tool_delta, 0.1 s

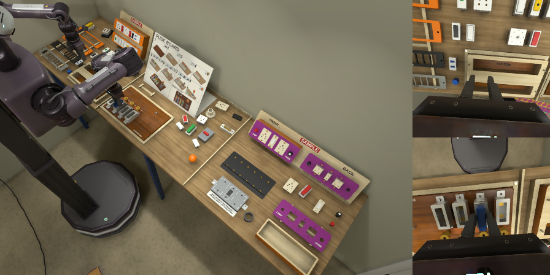R -472 1203 982, 0 100 0, -74 0 67, 24. L -708 1138 1263, 0 100 0, 74 0 -67, 28. Base. Camera 1270, 0 85 53, 100 0 0

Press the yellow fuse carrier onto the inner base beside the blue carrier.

R500500495 L499494503500500499500 B500500500
